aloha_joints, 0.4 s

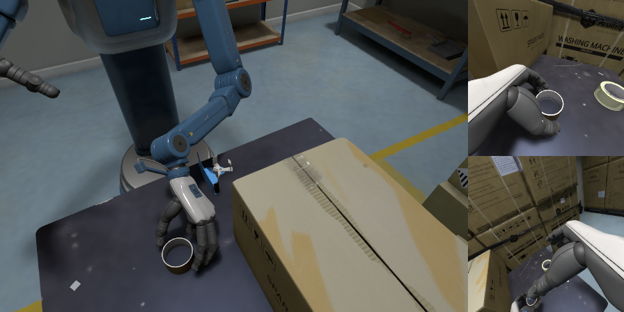R joints 28 45 -6 144 29 -96 104, 655 -290 1207, 63 51 -59, 65 -76 4, 136, tips 21 -15 175, 30 148 177, 6 149 178, -18 150 173, -40 147 146. L joints 29 7 -49 90 -12 -66 104, 809 -103 790, 38 -52 -76, -81 -59 0, 101, tips 22 -6 177, 34 -128 178, 9 -128 178, -14 -57 94, -30 -56 85. Torso joints 394. Camera 1172 -102 1521, -61 28 -74, 43 90 -1
[0.505, 0.128, -0.857, 1.574, -0.204, -1.159, 1.816, 0.74, 0.022, -0.006, 0.177, 0.034, -0.128, 0.178, 0.009, -0.128, 0.178, -0.014, -0.057, 0.094, -0.030, -0.056, 0.085, 0.485, 0.788, -0.104, 2.517, 0.501, -1.684, 1.816, 1.00, 0.021, -0.015, 0.175, 0.030, 0.148, 0.177, 0.006, 0.149, 0.178, -0.018, 0.150, 0.173, -0.040, 0.147, 0.146, 0.394]

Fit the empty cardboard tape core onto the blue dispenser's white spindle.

[0.506, 0.127, -0.857, 1.573, -0.206, -1.160, 1.817, 0.66, 0.022, -0.012, 0.176, 0.034, -0.123, 0.178, 0.009, -0.122, 0.178, -0.015, -0.057, 0.094, -0.030, -0.056, 0.085, 0.485, 0.788, -0.104, 2.517, 0.501, -1.683, 1.815, 1.00, 0.021, -0.015, 0.175, 0.030, 0.148, 0.177, 0.006, 0.149, 0.178, -0.018, 0.150, 0.173, -0.040, 0.147, 0.146, 0.394]
